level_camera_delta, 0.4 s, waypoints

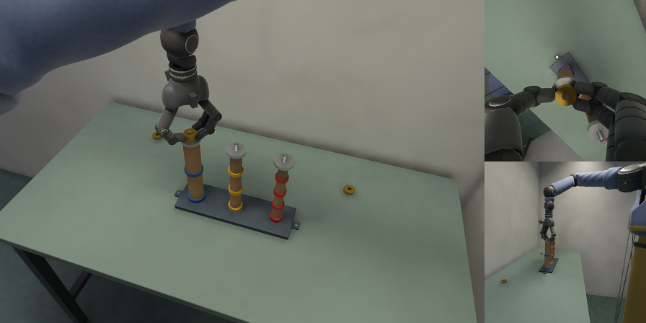R -120 605 688, 0 100 0, 85 0 52, 27, tips 0 -26 159, 15 23 160, -15 23 160. Base. Camera 859, 2 71 71, 100 -2 0

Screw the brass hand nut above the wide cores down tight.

R501501501501541500497t500500498i500496499m500496499 B500500500
